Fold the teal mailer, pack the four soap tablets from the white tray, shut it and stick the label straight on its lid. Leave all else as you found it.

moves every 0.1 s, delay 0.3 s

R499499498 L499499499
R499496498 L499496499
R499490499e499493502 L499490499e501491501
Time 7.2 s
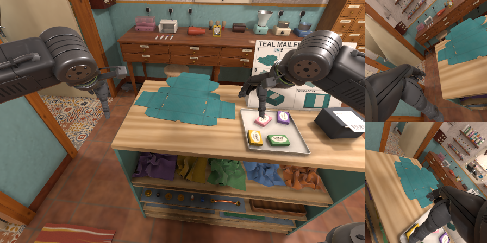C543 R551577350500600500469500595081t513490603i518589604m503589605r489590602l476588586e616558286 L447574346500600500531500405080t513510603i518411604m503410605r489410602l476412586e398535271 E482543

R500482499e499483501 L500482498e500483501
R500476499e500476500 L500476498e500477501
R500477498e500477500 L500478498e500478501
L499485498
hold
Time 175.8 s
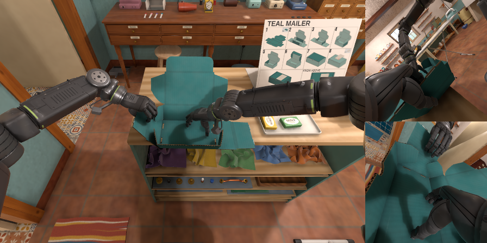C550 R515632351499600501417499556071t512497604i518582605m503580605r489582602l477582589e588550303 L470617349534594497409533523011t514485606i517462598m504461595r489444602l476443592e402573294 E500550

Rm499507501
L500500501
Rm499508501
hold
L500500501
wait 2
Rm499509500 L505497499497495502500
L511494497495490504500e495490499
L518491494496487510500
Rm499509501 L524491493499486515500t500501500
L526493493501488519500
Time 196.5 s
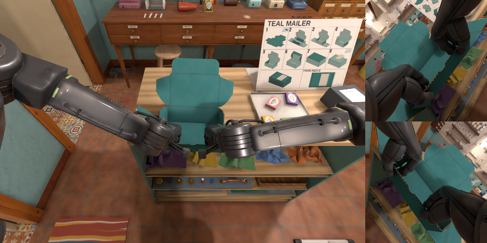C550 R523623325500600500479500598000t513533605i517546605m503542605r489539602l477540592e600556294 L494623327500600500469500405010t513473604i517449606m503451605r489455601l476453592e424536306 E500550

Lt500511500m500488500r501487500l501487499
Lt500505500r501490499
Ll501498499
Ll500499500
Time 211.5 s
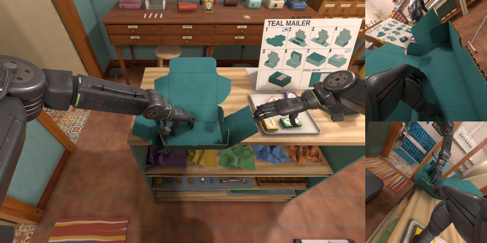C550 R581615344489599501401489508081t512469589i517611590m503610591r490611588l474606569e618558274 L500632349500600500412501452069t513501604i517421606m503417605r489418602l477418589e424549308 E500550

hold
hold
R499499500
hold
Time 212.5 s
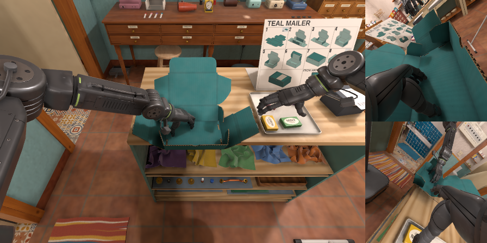C550 R581606345500600500400500508081t512471592i518606593m503607594r490607591l475603573e618553274 L500632349500600500412500452069t513501604i517421606m503417605r489418602l477418589e424549308 E500550

R441489510500498498500t500504502i500486503m500486502r500486503l500490506e478493529 L504493493500508500500e501501500
R435488512t500506503i500490501m500488500r500488501l500490505e473492533 L506497492500511500500e500510500
R434490514500498498500t500507504i500490500m500488500r500488500l500494503e468491535 L507501492500512500500e499513500
R440497516497498497500t500508503i500488500m500488500r500489500 L505505494500509500500e501515501
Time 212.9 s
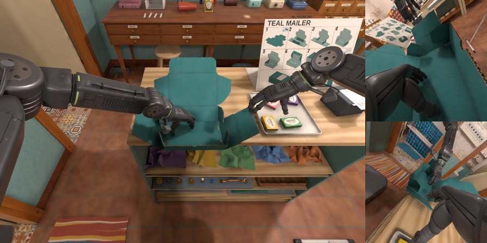C550 R569605347501600500400501506081t512482599i518589604m504591605r490591601l477589585e615551278 L500631348499600499412498453070t513502604i517419605m503419605r489418602l477418589e424548307 E500550

R448506518493498496500t500511502i500489500m500488500r500489500l500496502 L503508495
R455513519489498495500t500510501i500496500m500495500r500495500l500492502 L501511497
R460516519488498494500t500512501i500497500m500496500r500495500l500490502 L500511498
R471513514t500513500 L500509499
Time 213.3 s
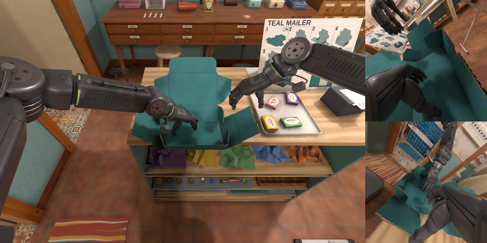C550 R550601351504600499400504504071t512490603i518573606m504574605r490575602l477580590e606549289 L502630346498600499407498463072t513503604i517419605m503419606r489418602l477418589e424550308 E500550

R482508508t500503500i500499500m500499500l500497500
Rt500505500i500497500m500498500 Lm500499501
Rt500502500i500500499m500499500l500499500 L499507498m500498501
R500500500500500500500t500505500i500501500
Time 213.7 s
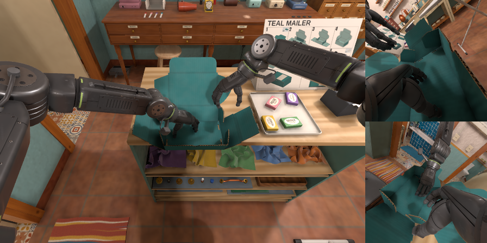C550 R538606357509599487400510501050t512505605i518567605m504567605r490567602l477570592e592550301 L503632346499600500406500465071t513503604i517419605m503420604r489418602l477418589e425552308 E500550

Rt500502500i500501500 Lt499499500m500498502
Rt501507500i500497500m500499500 Lm500497502
R501503500t500502500i500499500m499500500 Li501500500
R502518502498500500500t500501500i500501500m500501500
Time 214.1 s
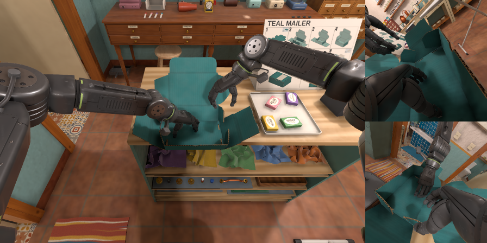C550 R536606358510599486401510501044t512509604i518566605m504566605r490567602l477569592e589551302 L503632347500600501406501465071t513503604i517419605m504420604r489418602l477418589e424552308 E500550

R503534504496500500500
R502539505
R501534504497500500500 Lm499497502
R501527502498500500500e487514506 Li499500500m499496503
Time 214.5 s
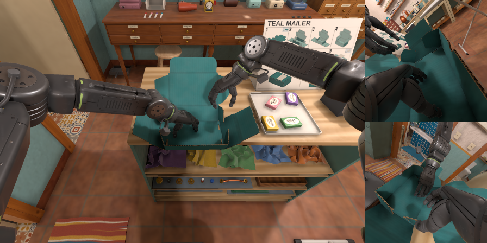C550 R536607359510598486401510501040t513513605i518565605m503566605r490567602l477569592e589552303 L503632347500600501406501465071t513503604i518419605m504419604r489418602l477418589e424552308 E500550

R500521501e489508504
R501515501499500499500e491506503
Lm500495502
hold
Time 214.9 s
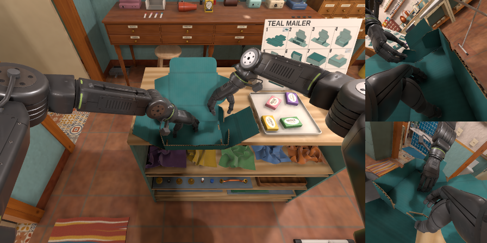C550 R537618360510598482401510501041t513512605i518566605m504567605r490567602l477569592e585558304 L503632347501600501406501465071t512503604i518419605m503420605r489418602l477418589e424552308 E500550

R500501500500500500500
Lm499494501
hold
hold
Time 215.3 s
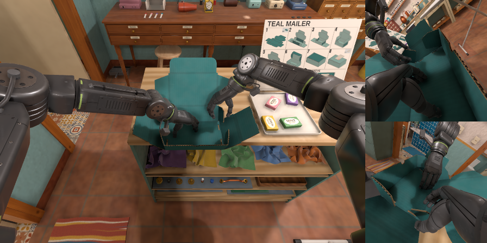C550 R537622360511598481401511500041t513512605i518566605m504567605r490567602l477569592e583560305 L503632347501600501406501465071t512503604i517419605m504420606r489418602l477418589e424552308 E500550

hold
R501500500 Lm499494500
R502499501
Lm499493501
Lt501500500
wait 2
Rt500505500i500495500m500495500r500495500l500496500
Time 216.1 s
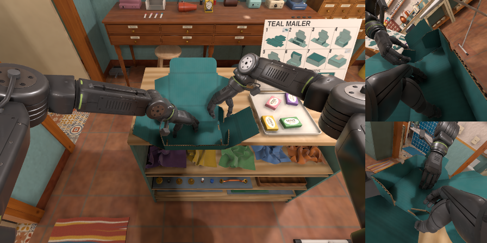C550 R537622360511598481401511500041t513512605i518566605m504567605r490567602l477569592e583560305 L503633347501600501406501465071t512503604i517419605m503419605r489418602l477418589e424552308 E500550

hold
Rt500505500i500495500m500495500r500495500l500496500
Rt500504500i500495500m500495500r500495500l500496500 Lm500493501
Rt500504500i500495500m500495500r500495500l500496500 Lm500492501
Rt500504500i500495500m500495500r500494500l500496500
Rt500504500i500495500m500495500r500494500l500496500
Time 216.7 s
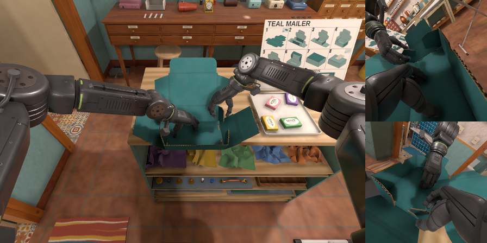C550 R537622360511598481401511500032t513517605i518561605m504562605r490562602l477565592e583560305 L503633347501600501406501465071t513503604i517419605m503419605r489418602l477418589e424552308 E500550

Rt500505500i500495500m500495500r500494500l500495500
Rt500505500i500495500m500495500r500494500l500495500 Lm499492501
Rt500505500i500495500m500495500r500494500l500494500
Rt500505500i500495500m500495500r500494500l500494500
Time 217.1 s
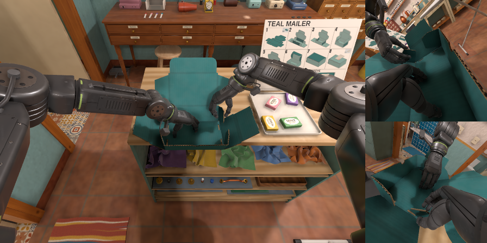C550 R537622360511598481401511500021t513521605i518555605m504555605r490555602l477559592e583560305 L503633347501600501406501465071t513503604i517419605m504419605r489418602l477418589e424552308 E500550

Rt500505500i500495500m500495500r500494500l500494500
Rt500505500i500495500m500495500r500495500l500494500
Rt500506500i500494500m500495500l500494500
Rt500509497i500496498m500498499r500497499l500494500
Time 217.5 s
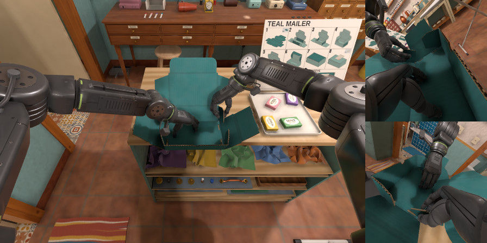C550 R537622360511598481401511500011t513527605i518550605m504550605r490548603l477553592e583560305 L503633347501600501406501465071t513503604i517419605m503419605r489418602l477418589e424552308 E500550

Rt503526487i499488493m500495496r501494497
Rt506539474i498481488m500490493r501492496
Rt507540470i498478486m501488492r501491496l501496498 Lm499492502
R501500499i498475486m502487493
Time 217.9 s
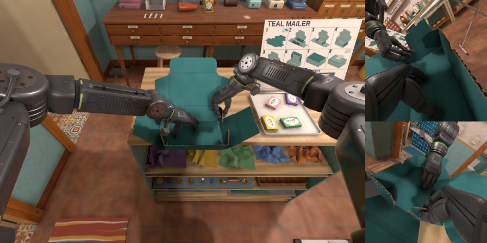C550 R537622360511598481401511500000t513531605i518543606m504545606r489544603l477545592e583560305 L503633347501600501406501465071t513503604i517419605m503419605r489418602l477418589e424553308 E500550

Ri498475485r502492496
Rt506538472i498474484l501499500 Lm499496501
Ri498473484 Lm499498501
Lm499499501
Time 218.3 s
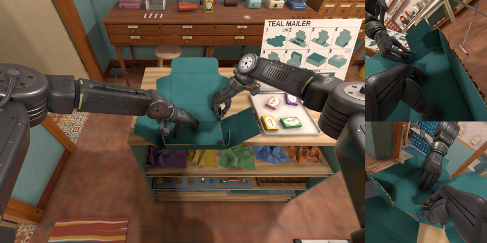C550 R537622360511598481401511500000t514535603i517545605m502544604r489542602l477541591e583560305 L503632347501600501406501465073t513503604i517419605m503415606r489418602l477418589e424552308 E500550

Lm499500501
Lm499501501
R499500497503500500500
R497502492509500500500 Lm499502501
R495504486514500500500 Lm499503501
R494506483517501500500r500495498l500499500
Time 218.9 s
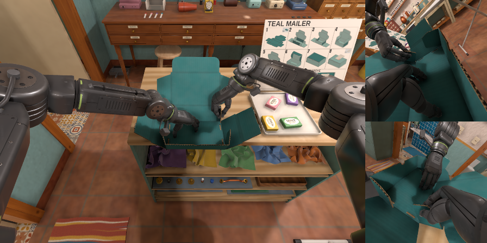C550 R537622360510598481401511500000t514535603i518545605m504544604r490542602l477541591e583560305 L503633347501600501406501465074t513503604i517419605m503414605r489418602l477418589e424552308 E500550

R495508481518501500500 Lt500499500m499504501
R495510482518500501500t504537473i498473483e529495482 Lm499505502
R496511483517500501500e523496486 Lt500499501
R496512484515500501500 Lm500506502
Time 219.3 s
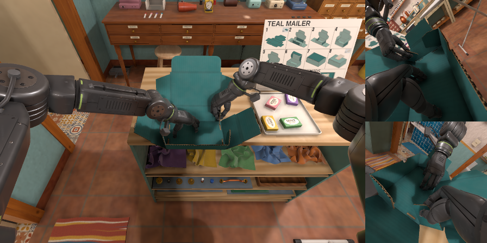C550 R536623358511599492401511502000t515535603i518545605m504543604r490540601l477540591e590559301 L503633347501600501406501465074t513503604i517419605m503415605r489418602l477418589e424553308 E500550

R496510487511500501500i498472483m501491495
R497507490 Lt500498500m500506502
Lm500507502
R498503496501499500500t503538472i498472482r500500501
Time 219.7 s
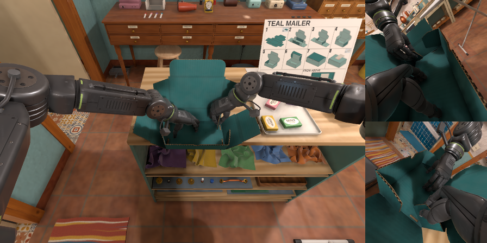C550 R535626354511599509401510504000t515535603i517545605m504542603r490538601l477540591e598557296 L503633347501600501406501465074t513504605i517419605m503416605r489418602l477418589e424553308 E500550

hold
Lm499507502
Rr501498499
Lm499508502
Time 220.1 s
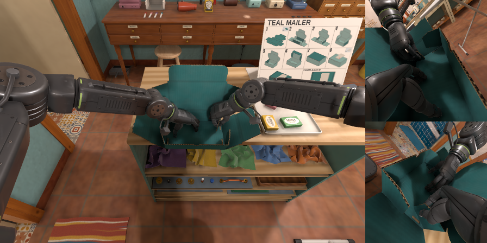C550 R535627352510598517401509505000t515535603i517545605m502541603r490538601l477539591e600556295 L503632347501600501406501465072t513503605i517419605m504417605r489418602l477418589e424552308 E500550

R498503498
R498504498
R498505498t502538473i498471482r500499500 L497497498m500508502
L497479497
L497463497m500509501e494474497
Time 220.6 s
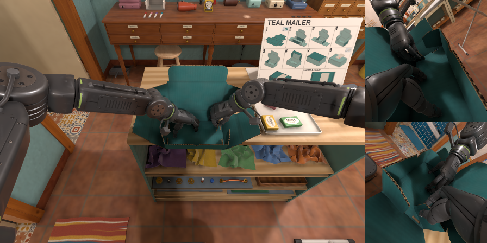C550 R534627353510598518401509504000t515535603i517545605m502541603r490538601l477539591e600556295 L503632347501600501406501465072t513503605i517419605m503417605r489418602l477418589e424552308 E500550

L497452497t500501500m500502499e492470496
L497452496m500496499e491472495
Rt501538473i498471481l497501500 L496455495m500494499e490475494
L497463496
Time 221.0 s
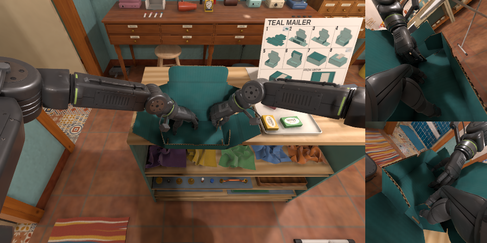C550 R534627352510598518401509504000t515535603i517545605m502540602r490537601l479539591e600556294 L503626346499600500406499465067t513502605i517419605m503425607r489418602l477418589e423549307 E500550

L497476497
hold
hold
hold
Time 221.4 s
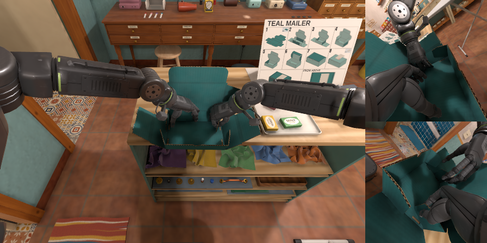C550 R534628352510598518401509504000t514535603i517545605m502540602r490538602l479539591e600556295 L502613345499600500406499465071t512503605i517419605m503419605r489418602l477418589e420541306 E500550

Rm502493497l495500501
hold
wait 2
L499500500
hold
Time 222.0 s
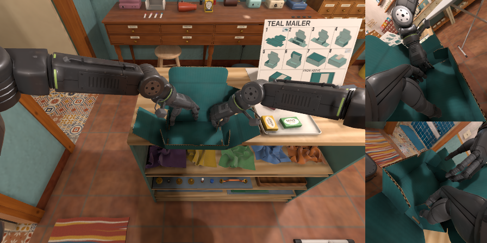C550 R534628352510598518401509504000t514535603i517545605m502540603r490537601l478540592e600556295 L502612345498600500406498465071t512503605i517419605m503419605r489418602l477418589e419540305 E500550

Rt500538473r499500500
hold
Rr499502501
Rr500503501
Rr501499499
Rm502494497r501496498 L499500499500499500500t500503500i500497500m500496500r500497500l500498499
Rt499537473r501494497 L496499497500493500500t500508499i500492499m500491500r500493500l500494496
L493499494501485499500t500513495i500487495m500486496r500486497l500490494
Rm501495498r501499500l496499499 L491498492502479498500t500515493i500485492m500484493r500486495l500487491e497478494
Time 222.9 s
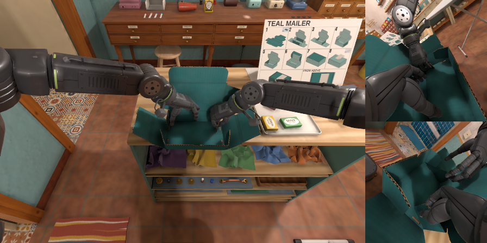C550 R534628352510598518401509504000t514535603i517545605m502540603r490539602l478540592e600556295 L501612345498600500406498465071t512503605i517419605m503419605r489418602l477418589e419540305 E500550

Rm501495499r500501500 L490498490502477498500t501516490i500484489m500483489r500482489l499486489e492484493
L489498490501476498500t503515489i500484489m500485489r500484489l498488488
Rm501495498r501497498l495499500 L489498490501475498500t500510491
L489498491502475497500t500505495r500495496
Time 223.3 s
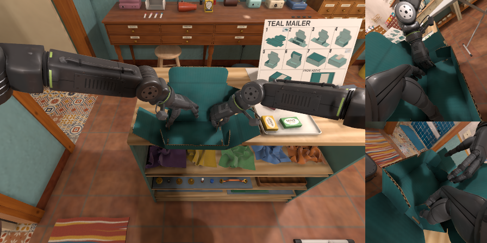C550 R534628352510598518401509504000t514535603i517545605m503541603r490536601l478540592e600556295 L500612344499600500410499457080t512514602i517408603m503407603r489407600l477411585e419535304 E500550

L489497492502474497500t498502498l499497496
L490498492502474497500
L490498492502474498500l499497496
L491500494502475498500l499497496
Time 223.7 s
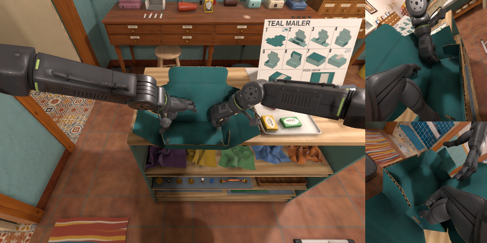C550 R534628352510598518401509504000t514535603i517545605m503541604r490537601l478540591e600556295 L497611341500600502425501433080t513531589i517390590m503390591r489389589l475398574e415535303 E500550

L491503496503475498500e500510502
Rt499537474l494499500 L492505498503475499500
L492506499503475499500
L493507500503476499500
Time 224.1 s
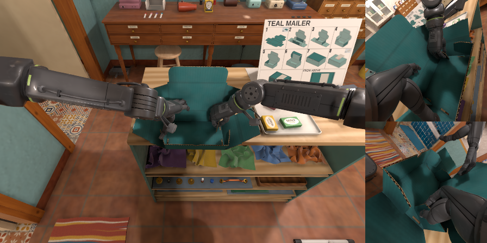C550 R534628352510598518401509505000t514535603i517545605m503541604r490537601l478540591e600556295 L494610339502600504446505416080t512531589i517390590m503390591r489389588l475397573e412539302 E500550

L493507500502476499500e513505507
L493507500502476500500e516502508
L493509499502477500500e521498509
L495516500502482500500e517504508
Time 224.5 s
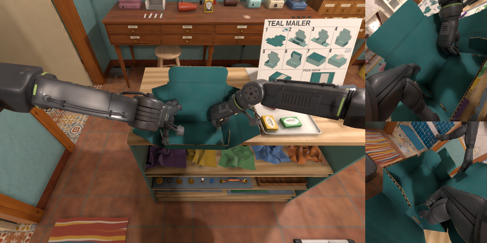C550 R534628352510598518401509505000t513535603i517545605m503541604r490537601l478541591e600556295 L492612339502600508470508405080t512531589i517390590m503390591r489389588l475396572e413542303 E500550

L497522501e514510507
L498521501
hold
hold
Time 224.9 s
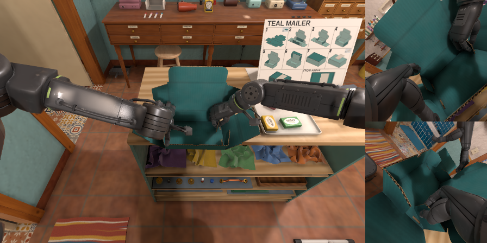C550 R534628352510598518401509504000t513535603i517545605m503541604r490537601l478541591e600556295 L490614339501600510491510401080t512531589i517390590m503390591r489389588l475396572e418543305 E500550

Rm501496498r501496498l494498499
hold
hold
hold
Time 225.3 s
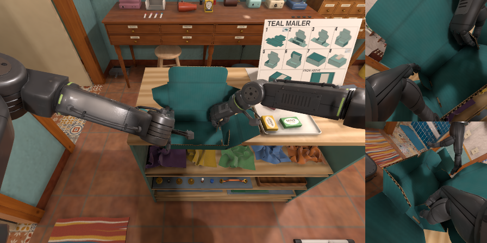C550 R534628352510598518401509504000t513535603i517545605m503541604r490537601l478541591e600556295 L489620339500599510498510401080t512531589i517390590m503390591r489389588l475396571e420546306 E500550

Rm500497499r500496497 L498505500
L497511501
L497514501500501500500
L498513501
L499510500t499500500
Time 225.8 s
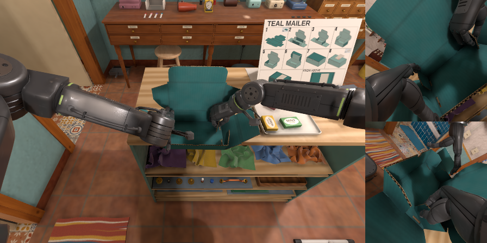C550 R534628352510598518401509504000t513535603i517545605m504542604r490537601l478541591e600556295 L489621339500599511498511401080t512531589i517390590m503390591r489389588l474396571e420546306 E500550

L499510500t499499500
L498510501
Lt500499501
Lt500499501
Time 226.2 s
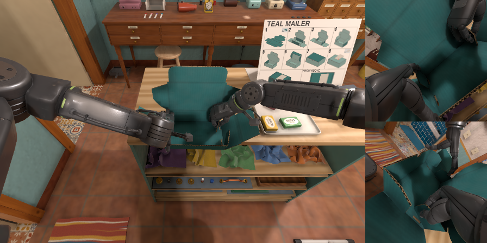C550 R534628353510598519401509505000t513535603i517545605m504542604r490538601l478541591e600557295 L489623340500600510497510401080t512532589i517390590m503390591r489389588l474395571e420548307 E500550

hold
hold
L498501501
L498493499
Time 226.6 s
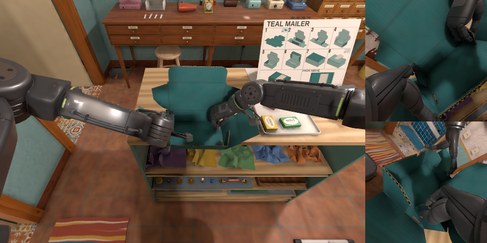C550 R534628353510598519401509504000t513535603i517545605m504542604r490538601l477541591e600557296 L489624340500600508497508400080t513531589i517390590m503390591r489389588l474395571e420548307 E500550

Rt500537475i497471480l493497499 L498483495e497488498
L499475491e496483497
L499477491
hold
Ri497472482 Lt500501500
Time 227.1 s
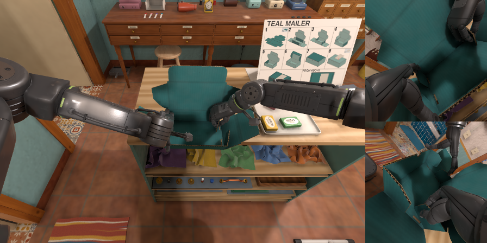C550 R534628353510598518401509504000t513535603i517545605m504542604r490538600l478541591e600557295 L489622339500600509497509400080t513531589i517390590m503390591r489389588l474395571e419547306 E500550

L499498499
hold
hold
L499498494498500500500t500495505i500508506m500506505r500506505l502505506e501494500
